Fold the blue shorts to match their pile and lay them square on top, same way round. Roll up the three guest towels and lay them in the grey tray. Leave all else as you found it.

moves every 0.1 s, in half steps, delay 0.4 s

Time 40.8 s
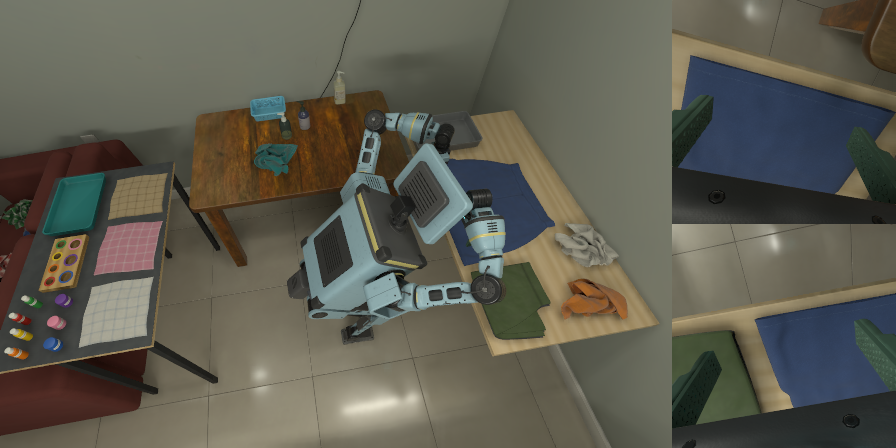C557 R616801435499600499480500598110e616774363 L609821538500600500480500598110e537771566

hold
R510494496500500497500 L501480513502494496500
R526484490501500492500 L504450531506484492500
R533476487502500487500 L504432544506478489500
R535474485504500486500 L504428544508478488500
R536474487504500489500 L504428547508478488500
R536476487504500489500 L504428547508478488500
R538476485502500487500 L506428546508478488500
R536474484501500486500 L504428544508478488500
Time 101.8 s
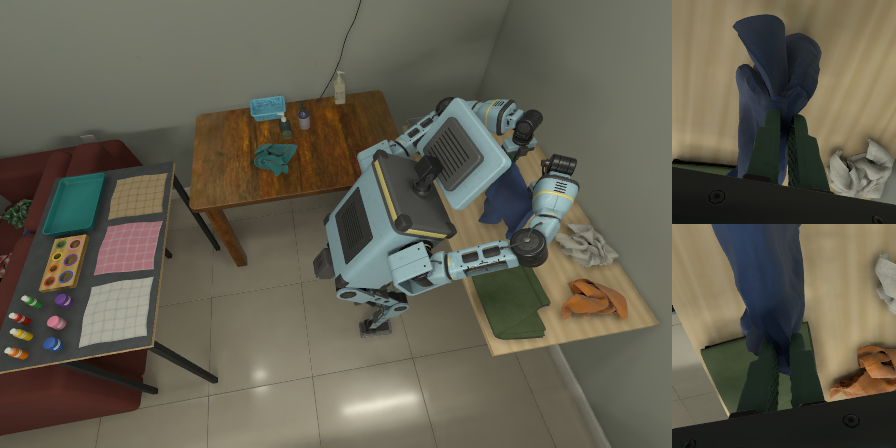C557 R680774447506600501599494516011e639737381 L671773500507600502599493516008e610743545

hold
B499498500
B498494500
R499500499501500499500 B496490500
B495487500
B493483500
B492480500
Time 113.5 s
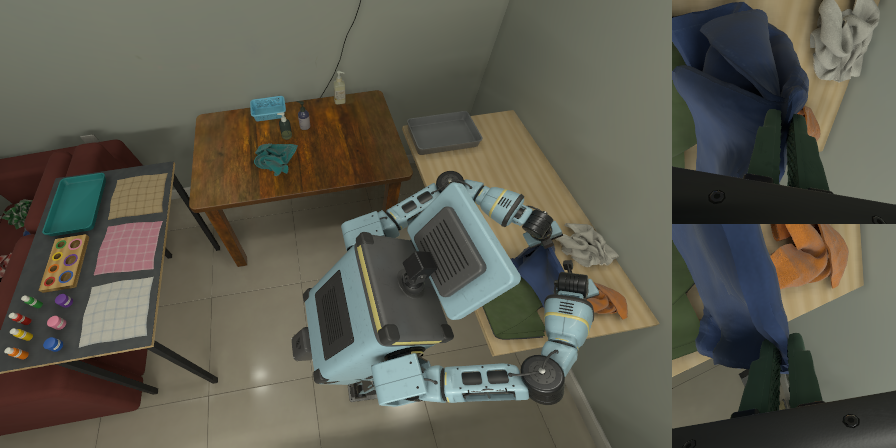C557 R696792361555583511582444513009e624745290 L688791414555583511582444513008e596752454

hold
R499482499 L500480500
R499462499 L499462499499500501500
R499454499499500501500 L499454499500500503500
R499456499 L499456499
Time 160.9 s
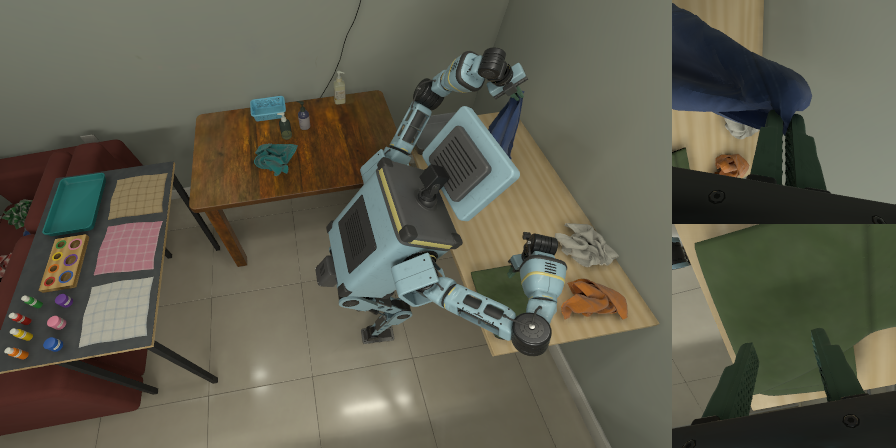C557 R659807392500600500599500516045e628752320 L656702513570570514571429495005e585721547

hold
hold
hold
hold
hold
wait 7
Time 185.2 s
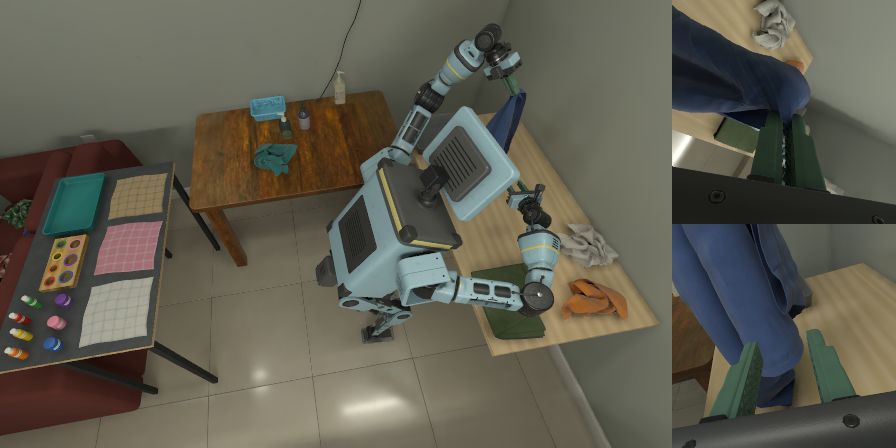C557 R670781481495524597600500505038e649774354 L654702518556570455542429443005e588731554

R501516523500512500500
R503518521500512500500
R503518521500512500500
R502518520500514500500
R500516521500514500500
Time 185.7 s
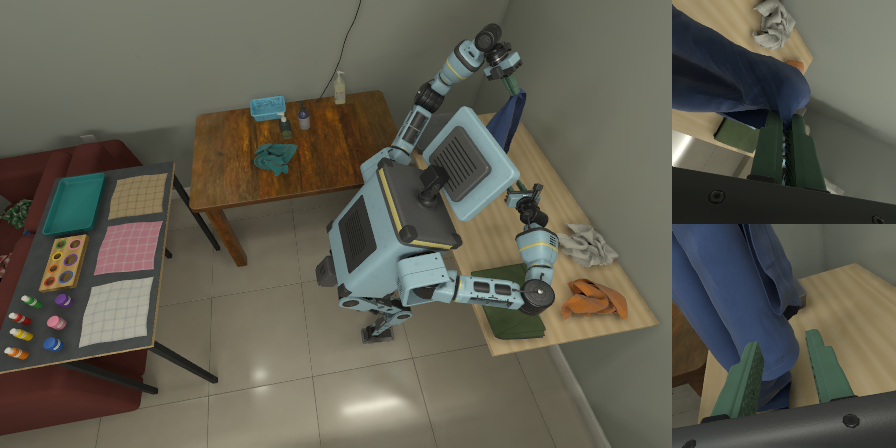C557 R670783484500524597600500500035e650772355 L654702518556570455542429443005e588731554

R504516520500512500500
R503518521501512501497
R503518519500512500500
R503518519500512500500
R504518520499512501500
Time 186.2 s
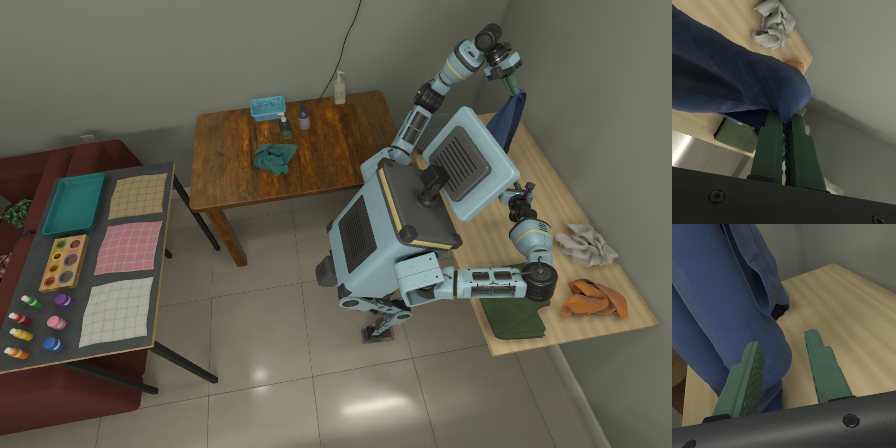C557 R671788490512524596599500487035e649757362 L654702518556570455542429443005e588731554

R506512522497508500500
R506504524499504499500
R507502526
R507502526e500504527
R507502526e501508526
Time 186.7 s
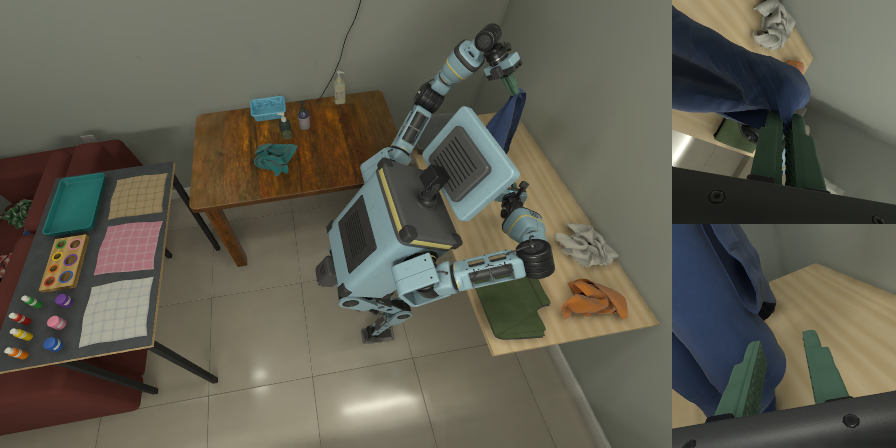C557 R672793495522524594597500477032e645743375 L654702518556570455542429443005e588731554

R504502526e501510523
R506504524e501512523
R506502524e500510524
R507502526e500510524
R503502524
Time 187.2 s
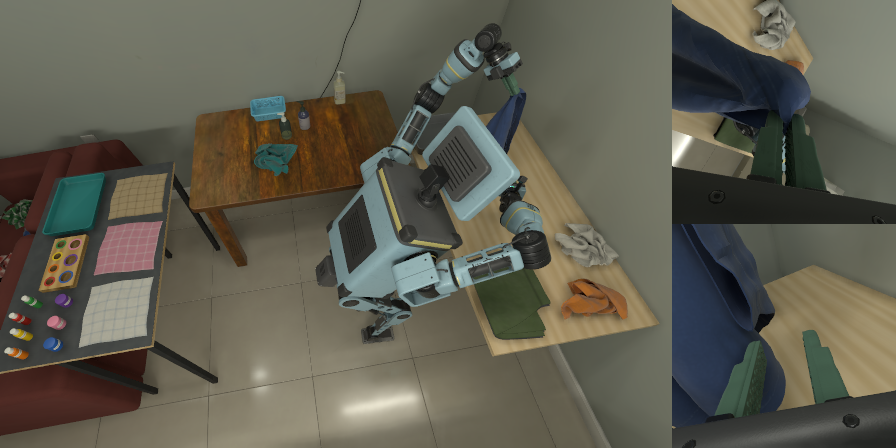C557 R674794503524524594597500476032e644744384 L654702518556570455542429443005e588731554

R489500518
R478500511
R483500505
hold
hold
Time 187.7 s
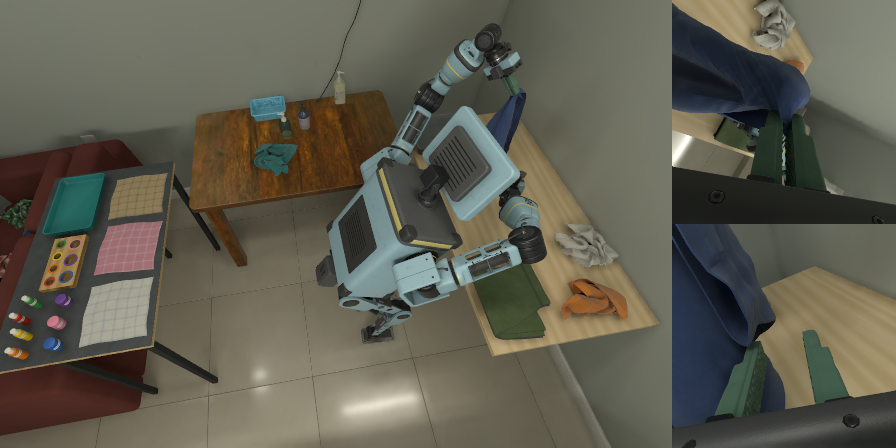C557 R675794509524524594597500476032e644746389 L654702518556570455542429443005e588731554

hold
hold
hold
hold
hold
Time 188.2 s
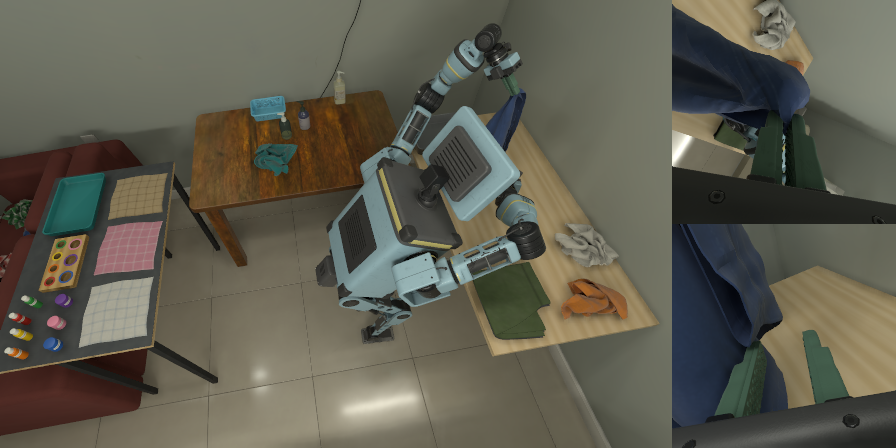C557 R672794510524524594597500476032e643744392 L654702518556570455542429443005e588731554

hold
hold
hold
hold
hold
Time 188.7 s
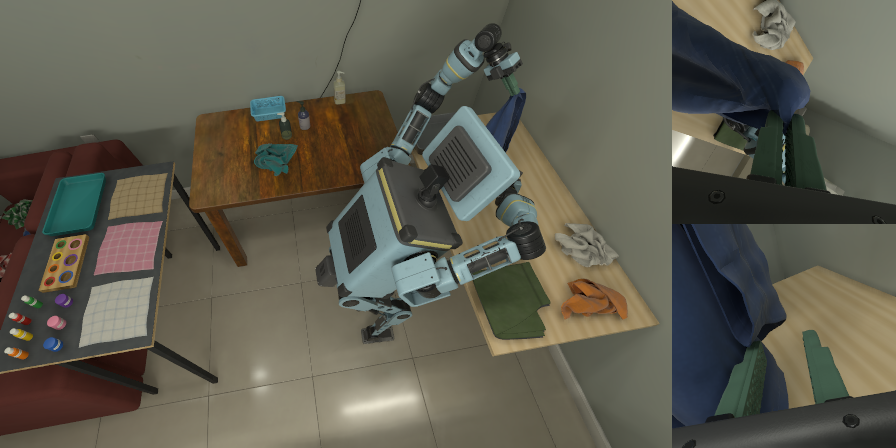C557 R672794510524524594597500476032e643744392 L654702518556570455542429443005e588731554

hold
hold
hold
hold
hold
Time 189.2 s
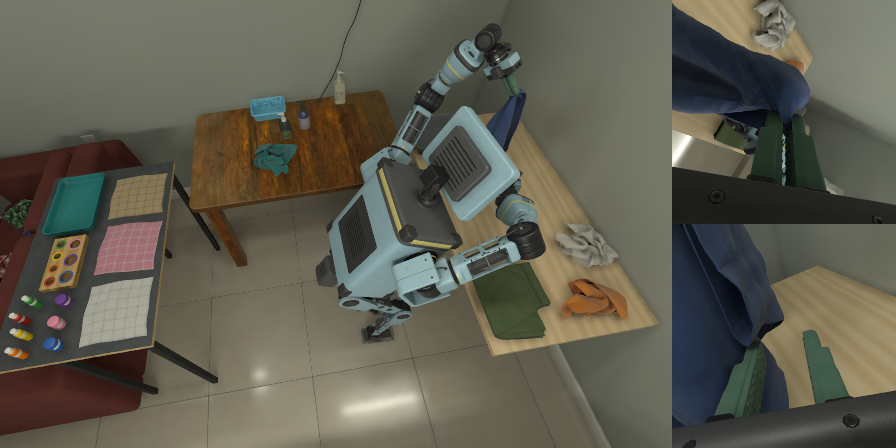C557 R672794510524524594597500476032e643744392 L654702518556570455542429443005e588731554

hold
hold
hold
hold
R497498484
R493498468
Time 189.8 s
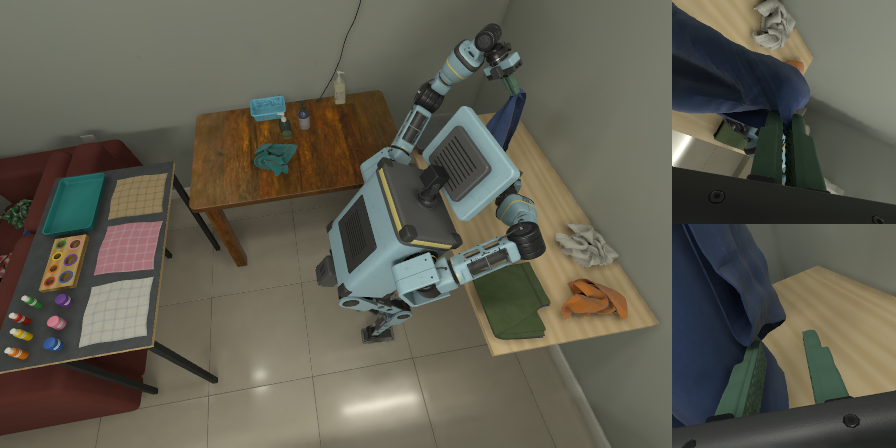C557 R672794510524524594597500476032e643744392 L654702518556570455542429443005e588731554

R494500460
R494500460
R494500460
R494500460
R495500461
R495500461
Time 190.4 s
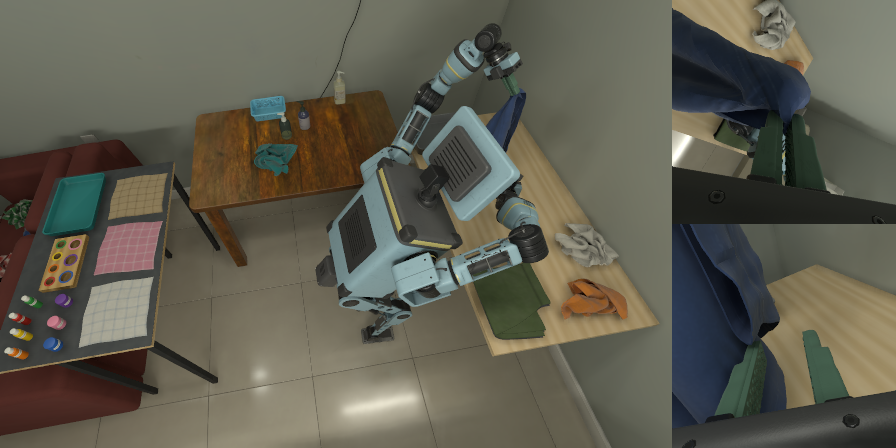C557 R671794505524524594597500476032e643742387 L654702518556570455542429443005e588731554

R493500458493498501500e494484463 L502500493
R492498454486494502500e491482457 L502502487
R492498451484494503500e492486451 L501504483
R493498450484494503503e490488450 L503502482
R495498451483494502500e490492450 L504502483
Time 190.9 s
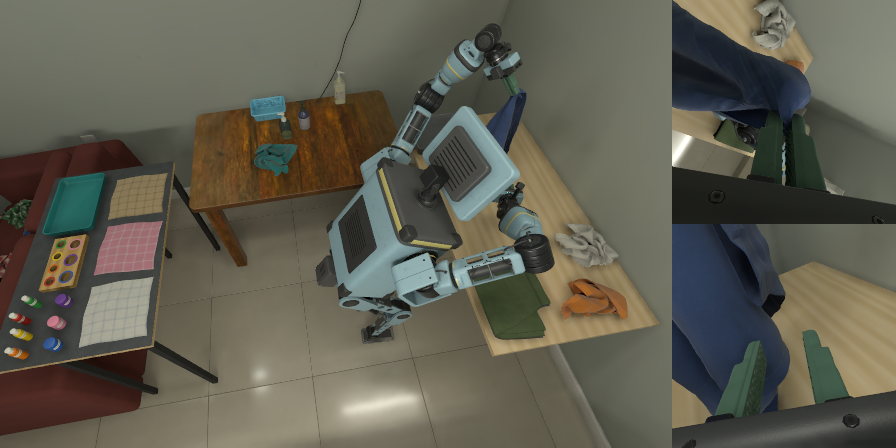C557 R670794493524524594597500475032e643740377 L654702518556570455542429443005e588731554

R495498451483494502500e492498448 L502502485
R492496451483494502500 L502504485
R492496451483494502500 L504502483
R492498451483494502500 L504502483
R493500450483492502503 L504502483
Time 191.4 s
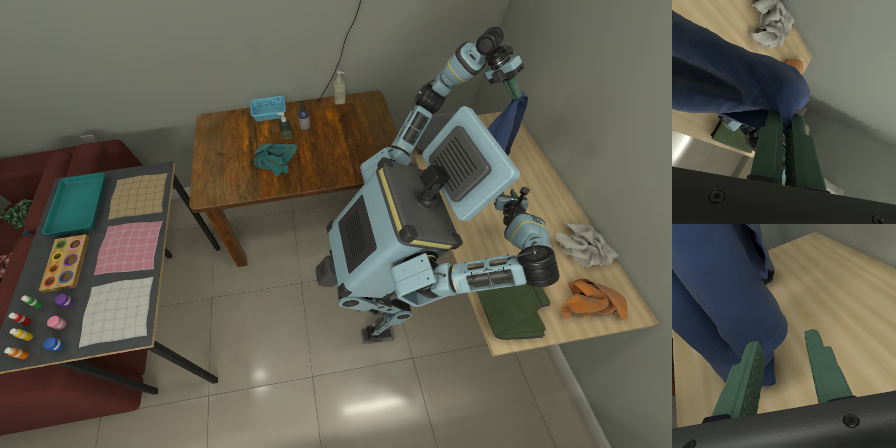C557 R668794480518538591598499481035e641736364 L655703514556570455542429443005e589732554

R493498450483492502500 L502502485
R493498450481494503500 L501502483
R493496453483496502500 L501502483
R493496453483494502503 L502502485
R493498450484494503500 L505502485e497498500
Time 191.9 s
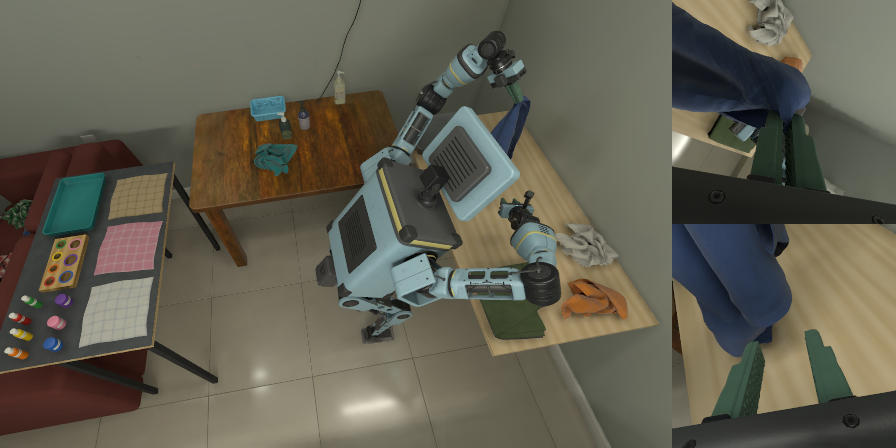C557 R666793467512553584599497487038e638737350 L656704509556570455542429443005e590732553

R495498449484494503500e491512465 L504504483
R492496448483494502500e492518467 L502502485
R493498450481494503500e493518471 L502502485
R493498450481494503500e492510475 L502502485
R493496450483494502504e490508477 L502502485
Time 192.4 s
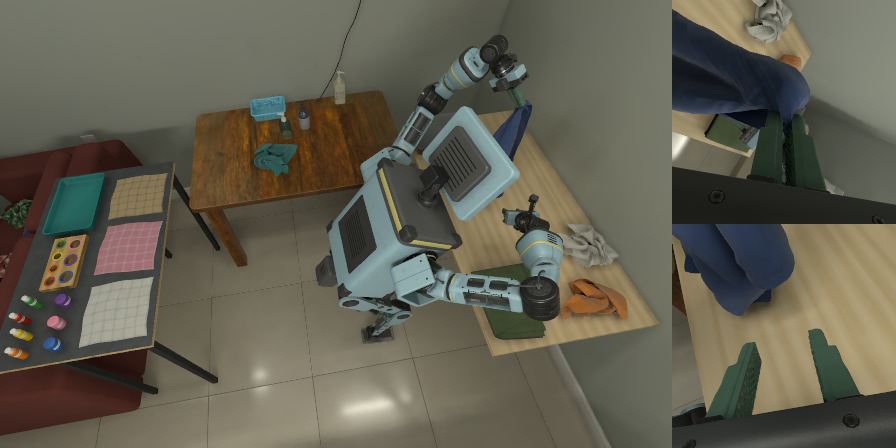C557 R664792453507566575600498493041e635738340 L657705505556570455542429443005e591732552

R493496450483494502500e492514475 L504504483
R493500450483494502500e494516478 L504506483
R497510454479494500500e495504488 L504510478
R498520459475494498500 L509518474
R498526462475494498500e501498504 L510522472
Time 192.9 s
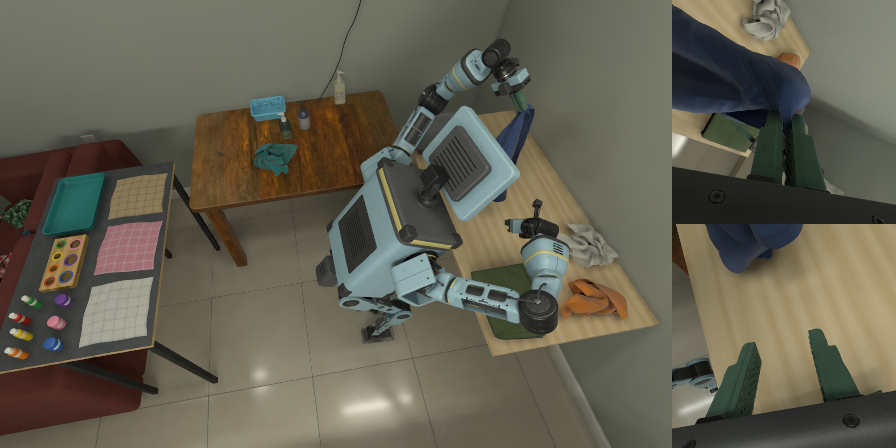C557 R662791439501577564600499499041e632742332 L658706500556570455542429443005e592731551

R498526459473496500500e505506503 L509520471
R500526457472496498500e505506503 L509520471
R500524460473494497500e502494509 L509522471
R497526460473494497500 L507522472
R498524459473494497500e502498506 L507520472
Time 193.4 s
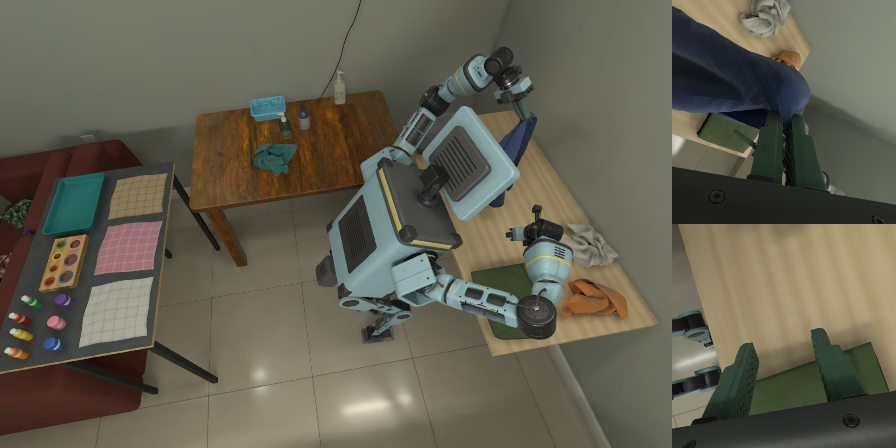C557 R661795426498589546600499505045e631743329 L660710494556570455542429443005e594733551

R498524459473494500500e510512505 L509520471
R498524459473494500500 L510522469
R500524460473494497500 L509522471
R499522463476494497500 L507520475
R499512477485496498500 L505510485
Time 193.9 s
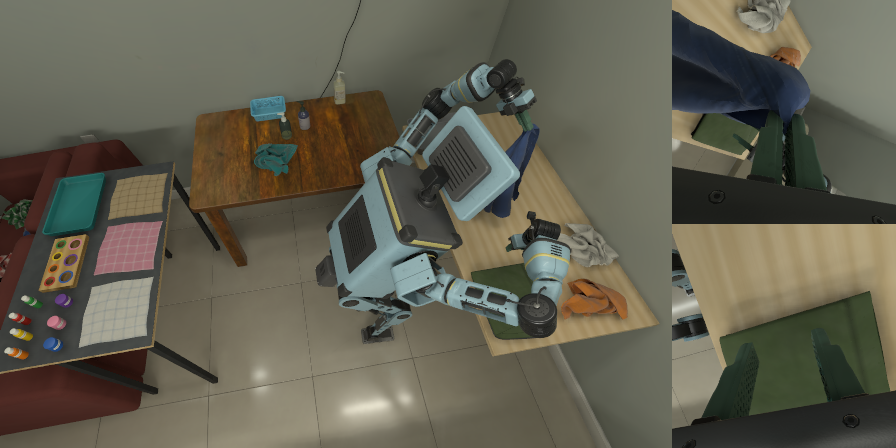C557 R661802414499598520599499511045e633744331 L663717485556570455542429443005e598735549

R501504492494500500500
hold
hold
hold
hold
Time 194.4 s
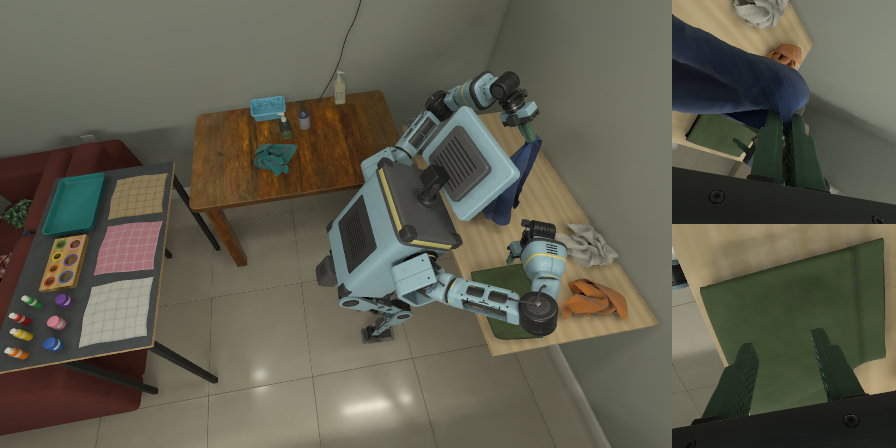C557 R661807405500600501599500516045e634744332 L665722479556570455542429443005e600737548

hold
hold
hold
L497518505504500504500
L495538512508500509500
